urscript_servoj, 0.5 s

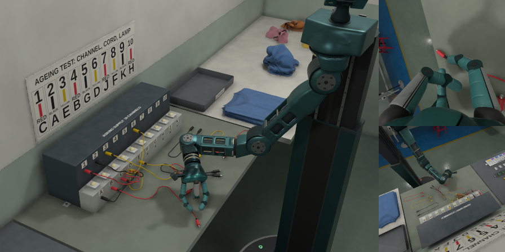R joints 64 27 60 74 -107 83, 416 -268 831, 42 40 -81, -58 -57 -58, 32, tips 0 30 107, 19 11 153, -18 10 153. Torso joints 676. Base. Camera 1534 421 2009, -71 -46 -53, -56 83 3
servoj([1.1121, 0.4780, 1.0522, 1.2941, -1.8608, 1.4501])
rq_move(200)
set_thumb([0.000, 0.030, 0.107])
set_index([0.019, 0.011, 0.153])
set_middle([-0.018, 0.010, 0.153])
set_torso([0.676])
set_base([0.000, 0.000, 0.0000])

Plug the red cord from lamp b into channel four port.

servoj([1.0609, 0.4569, 0.9701, 1.2858, -1.7472, 1.3750])
rq_move(201)
set_thumb([0.000, 0.030, 0.106])
set_middle([-0.018, 0.011, 0.153])
set_base([0.000, 0.000, -0.0002])
